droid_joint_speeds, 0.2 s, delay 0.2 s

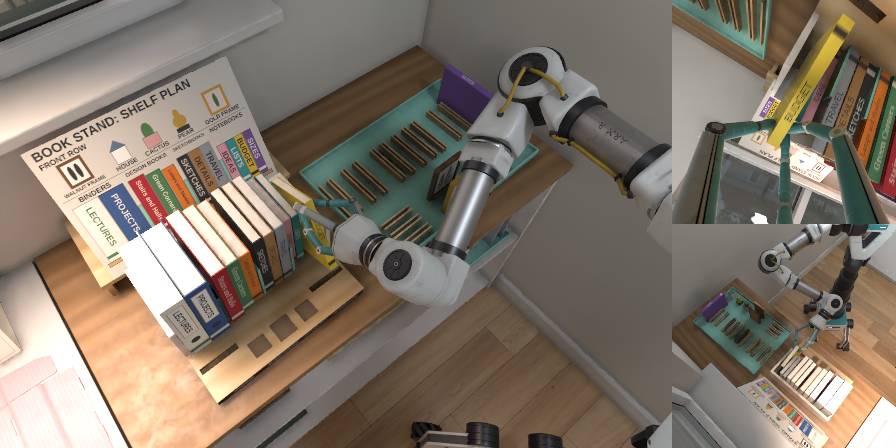R joints 79 59 -112 127 7 -99 30, 602 -372 225, 69 -56 -45, 63 77 0, 9, tips 0 -20 198, 4 5 197, -4 5 196. Torso joints 404. Base. Camera 456 120 1007, 9 -51 -85, -99 -17 0

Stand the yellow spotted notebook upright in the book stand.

[-0.01, 0.00, 0.05, 0.12, 0.16, -0.02, 0.02, 0.80, 0.000, -0.024, 0.024, -0.093, 0.043, -0.038, 0.104, 0.036, -0.045, -0.001, 0.000, 0.000, 0.00]
